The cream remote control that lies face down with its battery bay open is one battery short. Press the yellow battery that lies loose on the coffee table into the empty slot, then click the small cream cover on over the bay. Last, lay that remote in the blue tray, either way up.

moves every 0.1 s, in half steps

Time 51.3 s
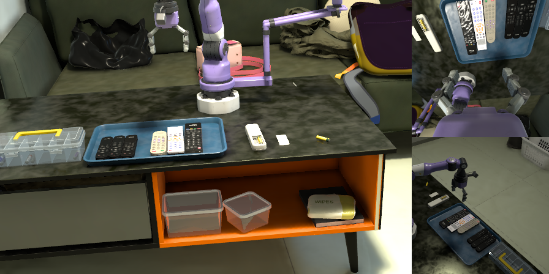C523 R471603655500600500400500504082

R500500500500500500460
R506504490500498500460
R514510475500494500460
R529516456500488500460
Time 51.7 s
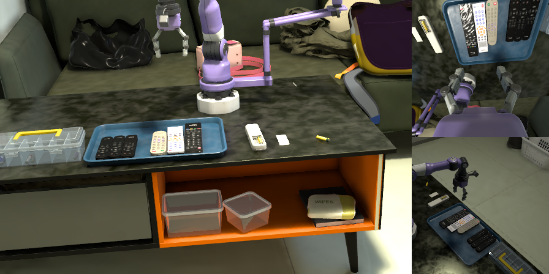C523 R473605651500600500400500500055

R545524439500484500460
R560532432500482500480
R570536431500480500500
R575538435497480499500
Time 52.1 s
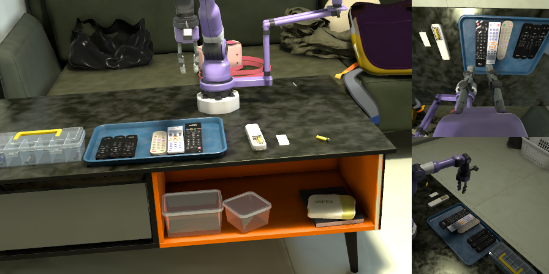C523 R487612636500600501401500486024

R580540442497480499500
R584540449500480500500
R587542454500480500500
R588542462497480499500
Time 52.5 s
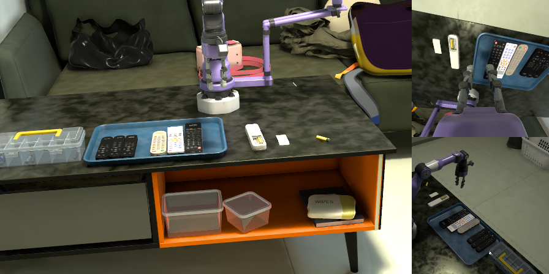C523 R506621625500600501404500471024

R592542469497482499500
R593544476497482499500
R594546482500482500500
R595546488500482500500
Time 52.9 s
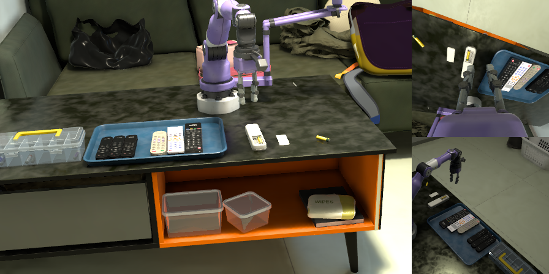C523 R527631620499600501409500458024

R596546494499482498500
R597546501499484498500
R596546508499484498500
R595546515499482498500
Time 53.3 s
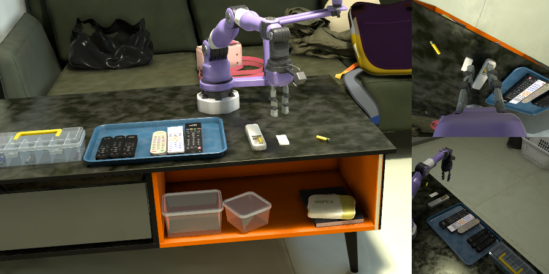C523 R548641621500600501415500447024

R592548518499482498500
R590548524499484498500
R590548531499484498500
R585548535499484498500
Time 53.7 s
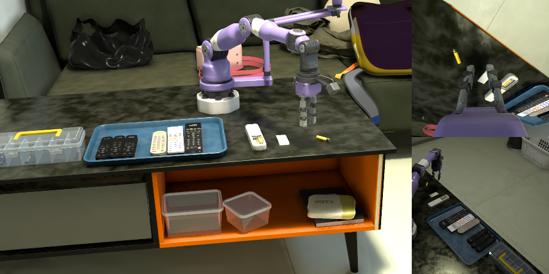C523 R568652627499600500423500437024

R580546538499484498500
R565538536499488498500
R547528528500492500500
R528516515502494499500
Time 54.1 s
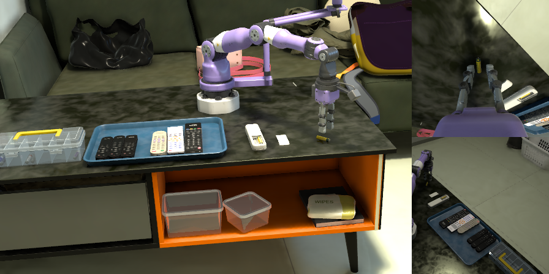C523 R581659634499600500428499430024

R510506506
R501500502499500498500
hold
hold
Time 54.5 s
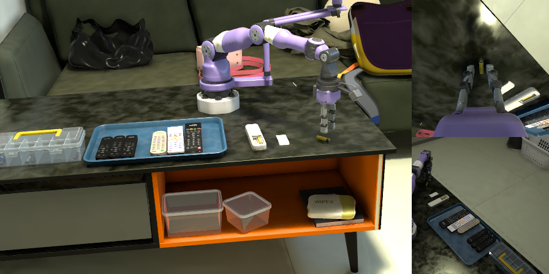C523 R582660634500600500429500430024

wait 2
R501512497
R501522497
R501530497
R501532497
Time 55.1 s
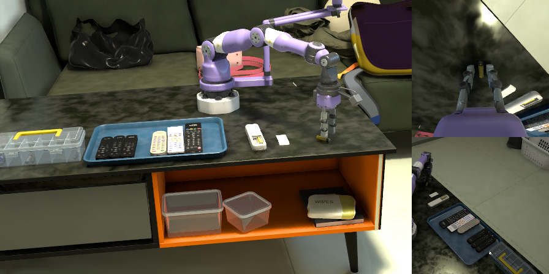C523 R582664634500600500429500430024

R501524497
R499514498
R500506500
hold
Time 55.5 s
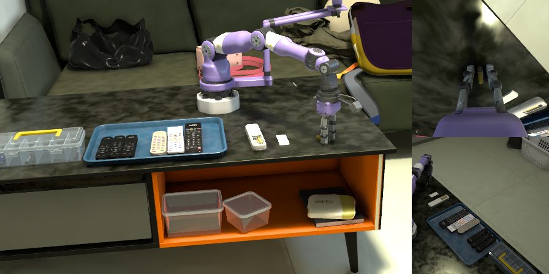C523 R582668633500600500429500430024

hold
R500500500
R500500500500500500475
hold
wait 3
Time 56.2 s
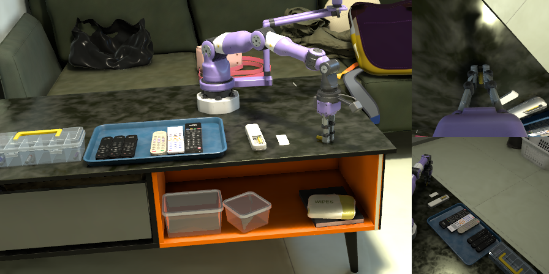C523 R582668633500600500429500430009

hold
hold
hold
R499482498
R497462495
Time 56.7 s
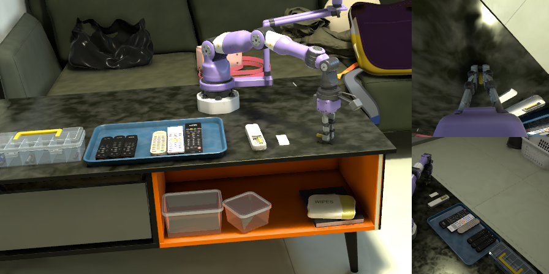C523 R582665633500600500429500430009

R482450482496510496500
R462446470489524492500
R437466460484534490500
R417490459481540489500
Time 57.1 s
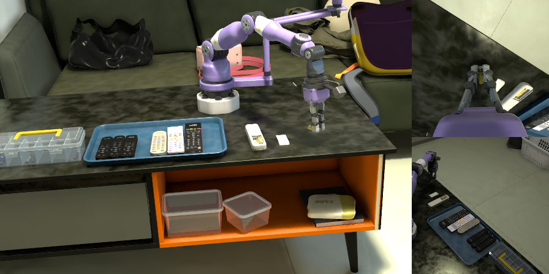C523 R571656626506599490416500446009

R404500470479540490500
R399500482478540491500
R397500496479538493500
R399502508479534495500
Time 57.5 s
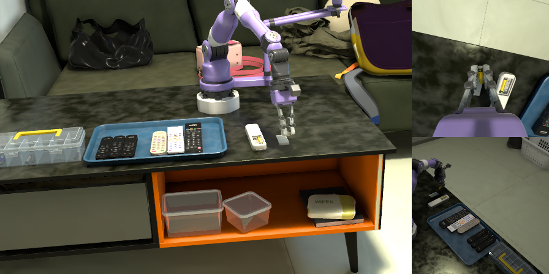C523 R548656623508596471404500473009

R404502519480532496500
R412502526482528496500
R433502523487520497500
R455502518493514499500
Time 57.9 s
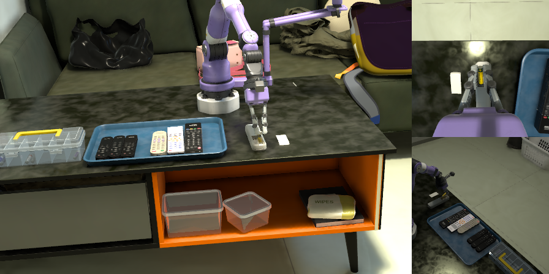C523 R531657628504591459400501491009

R479500511
R495500503498502501500
hold
hold
hold
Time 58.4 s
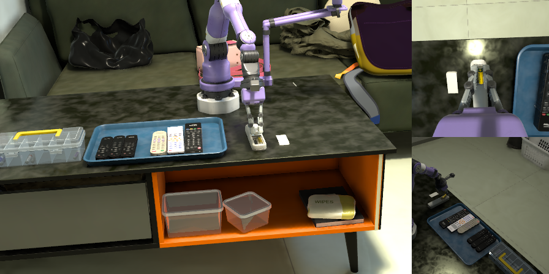C523 R530657629503590458400500493009

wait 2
R499510498
R498520496
R500518496
R501510497
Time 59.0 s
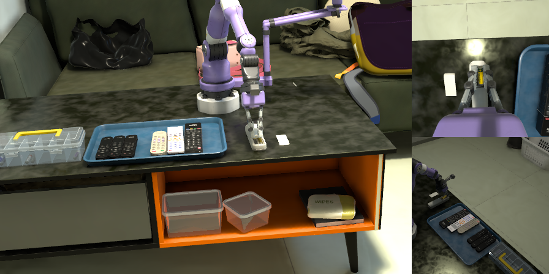C523 R530660628503591458400500493009

R501506502
R499506503
R499506503
R499504503
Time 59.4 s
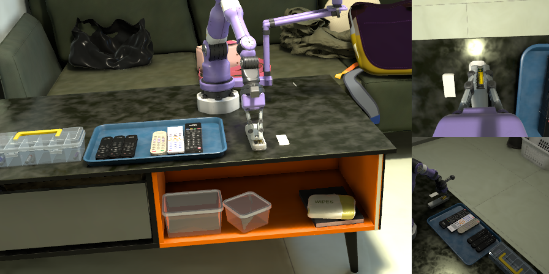C523 R529661629503590457400500493009

R501504502
hold
hold
hold
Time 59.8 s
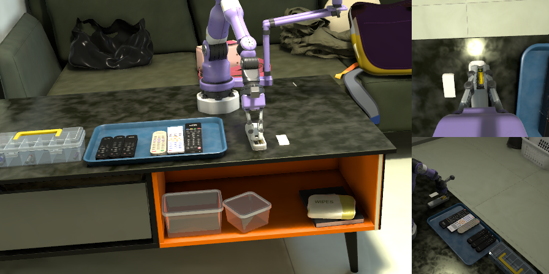C523 R530661629503590457400500493009

R500500500500500500512
hold
hold
hold
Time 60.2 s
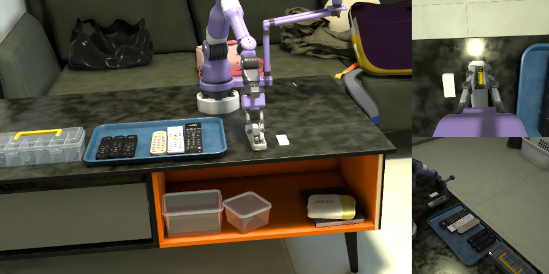C523 R530661629503590457400500493021

hold
hold
hold
R500488500503508496540
R501478502507518492540
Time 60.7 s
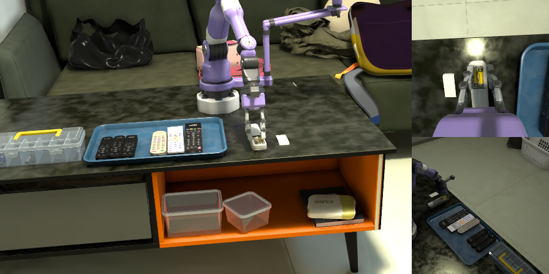C523 R530660629503591458400501495031

R502484508514542484536
R502494513521566476500
R501500515525578474500
R501504515526584476500
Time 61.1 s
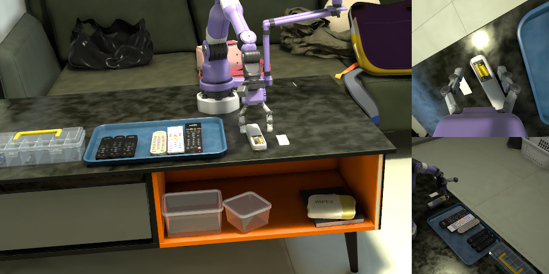C523 R530658631502596471410514540067

R500504518526586480500
R500502518526588485500
R498500519526586489500
R498498519523582493500
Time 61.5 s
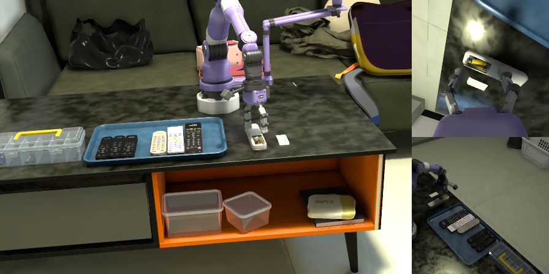C523 R530658636501599489457510590067

R498498514519564497500
R498498510513544500500
R500504504506524499500
R500510500
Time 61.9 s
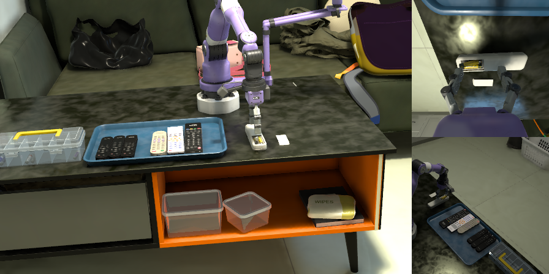C523 R530658638500600500492500600067

R499512498
R499510498
R501510497
R501512497
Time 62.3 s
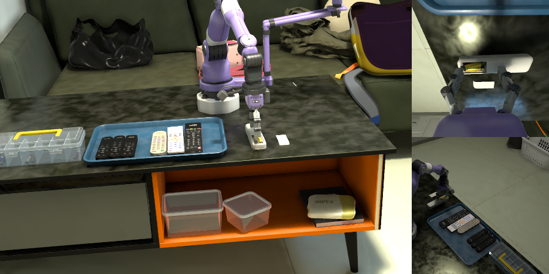C523 R530661637501600500492501600067

R499512498
R499510498
hold
hold
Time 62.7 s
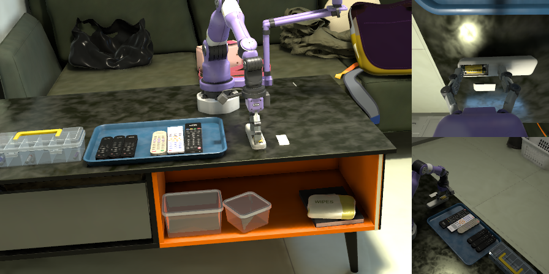C523 R530663637501600499492501600067

R500492500
R501488497498500501500
R503492483494500501500
R503498471488500499500
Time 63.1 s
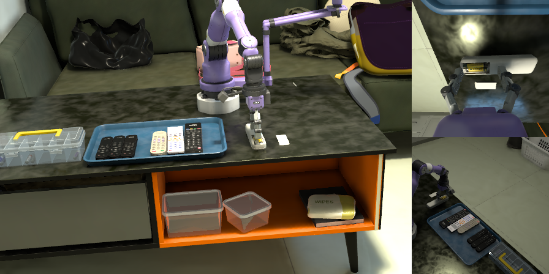C523 R530661635500600497492503600067

R503500479
hold
R499500498
hold
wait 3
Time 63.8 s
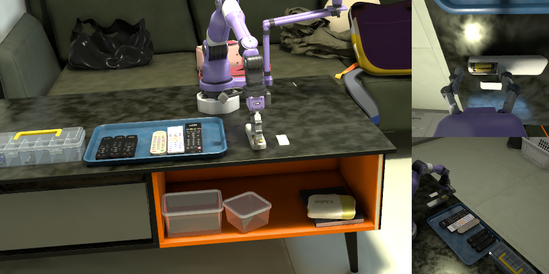C523 R530661633501600494492506599067

R499506507
R497512513500502500500
R497516508
R499516503
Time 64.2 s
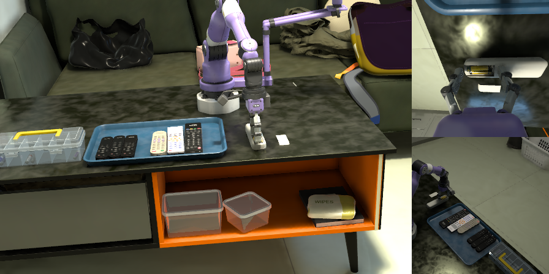C523 R530664634501600494493506600068

R500510500
R500508500
hold
hold
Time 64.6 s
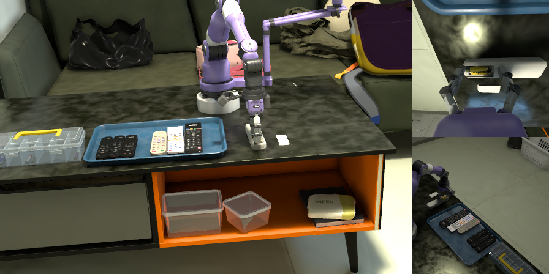C523 R530664634501600495493505600068

R499508503496500500478
R499510507
R499512507
R500512504
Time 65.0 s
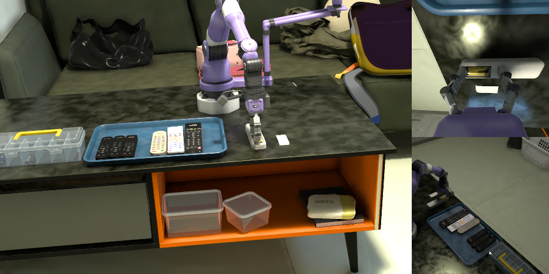C523 R529664636500600495493505600062

R499512503496498500500
R499520503
hold
hold
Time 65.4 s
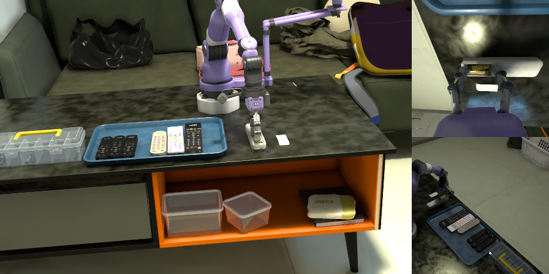C523 R530663636501600494492506599052

R498526505503500501500
R498526505507500501500
R500526504512500501504
R500528504514500502500
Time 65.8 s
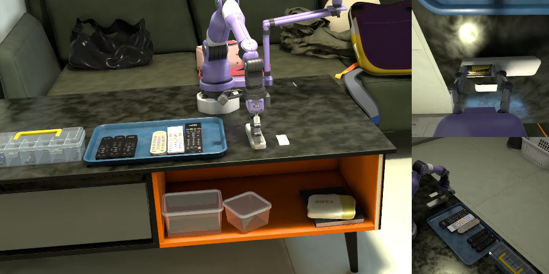C523 R530663636500600502492498600052

R499526503514500502500
R499526503513500500500
R499524503507500501500
R500524504503500501504
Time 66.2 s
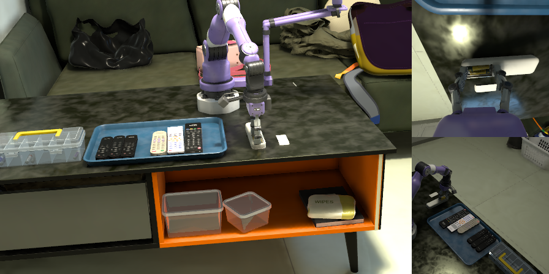C523 R530664635499600510492490599050

hold
hold
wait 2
R499512503500500500510
R500502500500500500509
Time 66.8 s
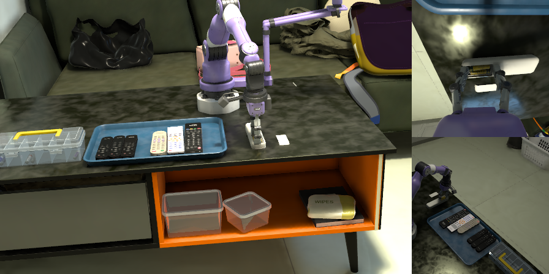C523 R530664635499600509492491599047

R502500499
hold
R500500500
hold
hold
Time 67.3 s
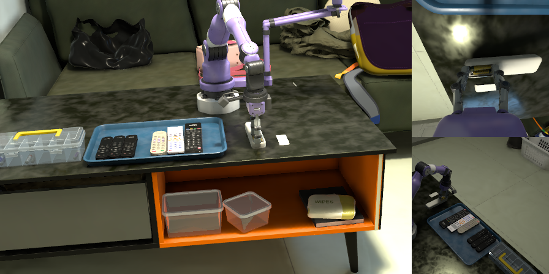C523 R530664635499600510492490599045

hold
hold
hold
hold
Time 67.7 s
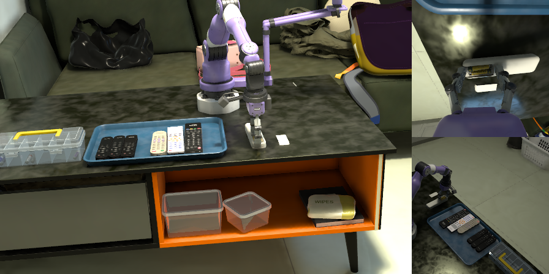C523 R530664635499600510492490599058

R499496503496500500508
R498492505490500498500
R500494509486500498500
R500498509484500499500
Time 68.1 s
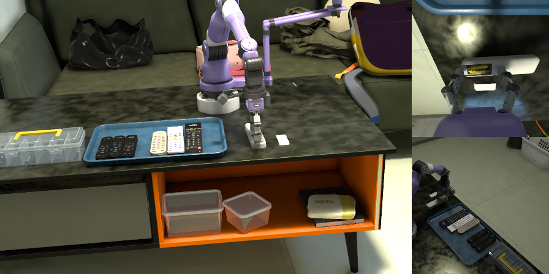C523 R530662637500600501492499600067

hold
hold
R500500500500500500500
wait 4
R499512498
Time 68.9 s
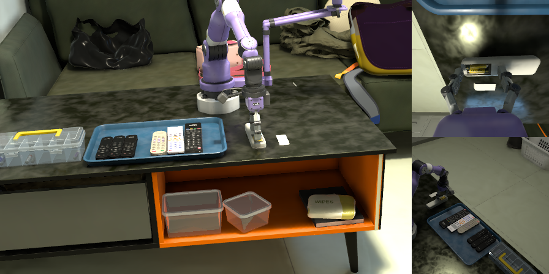C523 R530662637500600498492502600066

R501520497
R501514497
hold
hold
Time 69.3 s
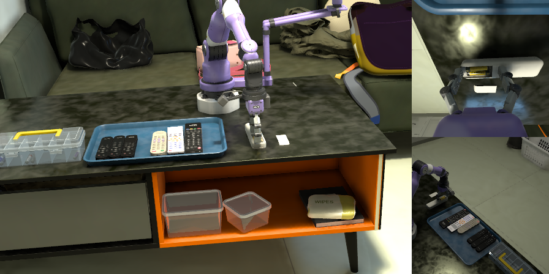C523 R530664636500600499492501600068

R500510500497500499478
R501514502
R500516504
R500516504
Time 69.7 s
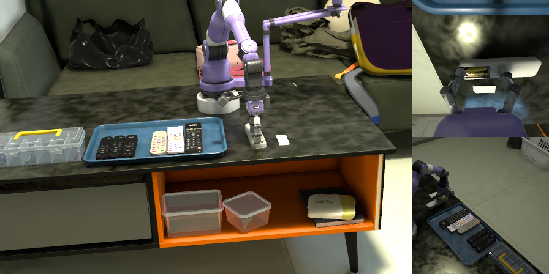C523 R530664637500600500492500600063

hold
R499524507
hold
hold
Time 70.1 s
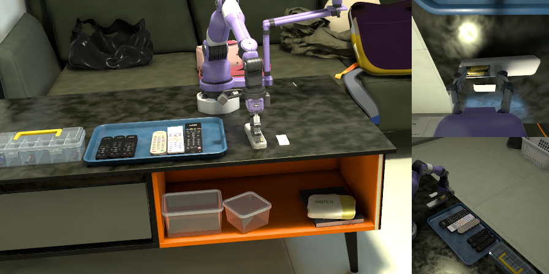C523 R530663637500600500492500600055

hold
hold
hold
hold
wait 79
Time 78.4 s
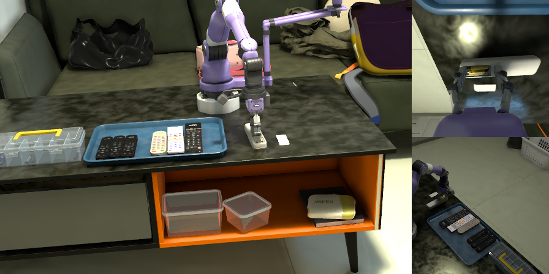C523 R530663637501600499492501600054

R499528507501500502500
R499528507505500502500
R500528504507498501500
R500528504507498501500
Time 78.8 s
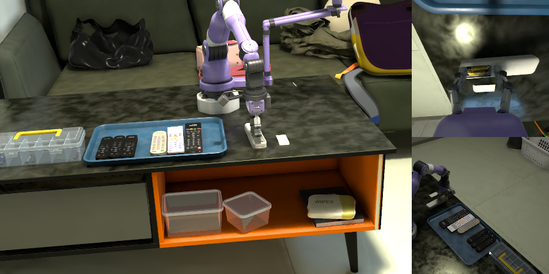C523 R530664637499600506491494599053

R498528505504498500500
R498528505504500500500
R498528505505500502490
R499528507507500501500
